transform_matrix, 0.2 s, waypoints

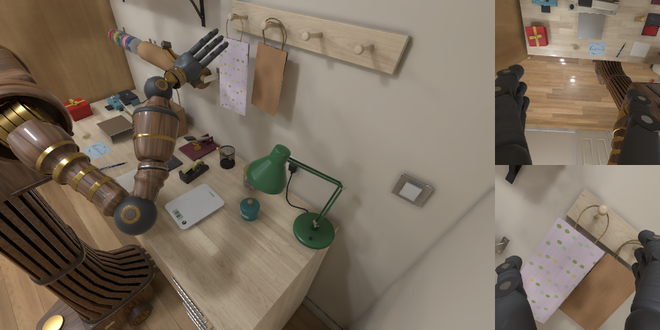R 602 -314 611, 96 23 18, 5 -74 67, 126, tips 0 -83 141, 23 81 143, 0 80 143, -23 81 143. L 341 515 764, 0 0 -100, 0 -100 0, 126, tips 0 76 145, 23 -74 147, 0 -74 147, -23 -74 147. Camera 87 -991 879, 54 51 -67, 70 -72 2
right matrix: -0.283 0.053 0.958 0.602 0.630 -0.743 0.227 -0.314 0.723 0.668 0.177 0.611; gripper: 0.126; thumb: 0.000 -0.083 0.141; index: 0.023 0.081 0.143; middle: 0.000 0.080 0.143; ring: -0.023 0.081 0.143
left matrix: 1.000 -0.001 0.003 0.341 -0.001 -1.000 0.002 0.515 0.003 -0.002 -1.000 0.764; gripper: 0.126; thumb: 0.000 0.076 0.145; index: 0.023 -0.074 0.147; middle: 0.000 -0.074 0.147; ring: -0.023 -0.074 0.147

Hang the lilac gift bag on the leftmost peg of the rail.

right matrix: -0.254 0.058 0.966 0.590 0.737 -0.635 0.232 -0.315 0.627 0.770 0.119 0.607; thumb: 0.000 -0.084 0.140; middle: 0.000 0.081 0.143; ring: -0.023 0.082 0.142
left matrix: 1.000 0.000 0.003 0.342 0.000 -1.000 0.002 0.514 0.003 -0.002 -1.000 0.764
